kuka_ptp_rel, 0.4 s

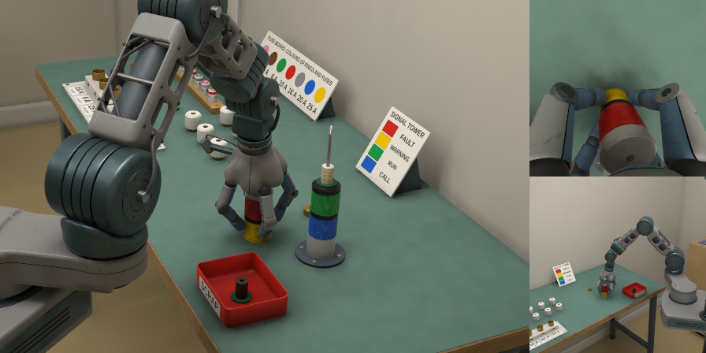R joints 69 -69 36 106 -1 28 43, 555 -156 39, 18 1 -98, 72 -68 13, 48, tips 0 -34 157, 33 0 158, 0 33 157, -34 0 157. Torso joints 596. Base. Camera -675 -787 852, 79 40 -47, 47 -88 5

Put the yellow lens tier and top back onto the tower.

PTP_REL {A1 1.44, A2 -1.62, A3 -2.31, A4 -1.07, A5 0.01, A6 3.36, A7 0.22}
GRIP(30.4)
SET_thumb({thumb_x 0.0, thumb_y 4.7, thumb_z -2.2})
SET_index({index_x -8.6, index_y 0.0, index_z -3.9})
SET_middle({middle_x 0.0, middle_y -8.5, middle_z -4.1})
SET_ring({ring_x 8.9, ring_y 0.0, ring_z -3.9})
